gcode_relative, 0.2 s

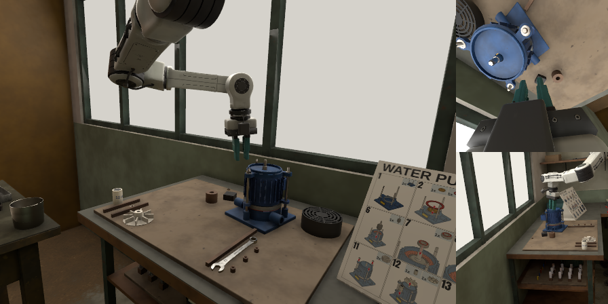R 629 199 203, 11 1 -99, -93 36 -10, 22. Base. Camera 114 -444 378, 57 80 -20, 82 -58 4

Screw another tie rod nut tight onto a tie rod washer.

G91 G1 X19.0 Y40.3 Z-14.1 A-1.9 B1.1 C20.6 S21.6
